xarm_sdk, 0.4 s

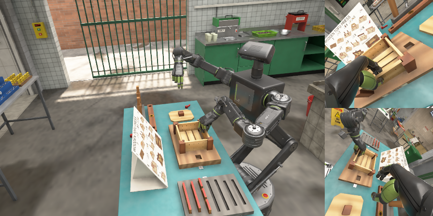R 403 -272 307, 0 0 -100, 50 87 0, 46, tips 15 16 124, 24 77 125, 6 77 125, -10 40 66, -21 39 59. L 376 5 100, 1 -2 -100, -96 27 -2, 5, tips 15 -37 124, 24 -56 125, 6 -57 125, -10 -43 56, -22 -42 51. Base. Camera 997 945 903, -30 -82 -49, -92 38 -6
right.set_servo_cartesian([402.7, -271.6, 307.2, -179.9, 0.0, 150.2])
right.set_gripper_position(408)
right.move_thumb(14.9, 16.1, 124.1)
right.move_index(23.5, 77.2, 125.3)
right.move_middle(6.3, 77.2, 125.1)
right.move_ring(-10.2, 40.4, 66.3)
right.move_little(-21.4, 38.9, 59.3)
left.set_servo_cartesian([375.8, 4.6, 99.8, -179.1, -1.2, -106.0])
left.set_gripper_position(42)
left.move_thumb(15.3, -36.7, 124.4)
left.move_index(24.3, -56.5, 125.2)
left.move_middle(6.4, -56.6, 125.4)
left.move_ring(-9.9, -43.1, 55.7)
left.move_little(-21.7, -41.7, 50.5)
base.move(0.0, 0.0, 0.0)

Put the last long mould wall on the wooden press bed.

right.set_servo_cartesian([402.6, -271.8, 306.8, -179.8, 0.0, 150.2])
right.set_gripper_position(409)
right.move_thumb(14.8, 16.3, 124.0)
right.move_index(23.5, 77.3, 125.3)
right.move_middle(6.3, 77.1, 125.2)
right.move_ring(-10.3, 40.5, 66.5)
right.move_little(-21.0, 38.9, 59.3)
left.set_servo_cartesian([375.9, 5.3, 94.3, -179.0, -1.2, -106.0])
left.set_gripper_position(61)
left.move_thumb(15.3, -34.4, 124.5)
left.move_index(24.1, -58.8, 125.4)
left.move_middle(6.6, -58.7, 125.6)
left.move_ring(-10.0, -43.3, 55.5)
left.move_little(-21.0, -40.9, 51.0)
base.move(-0.1, 0.0, 0.0)
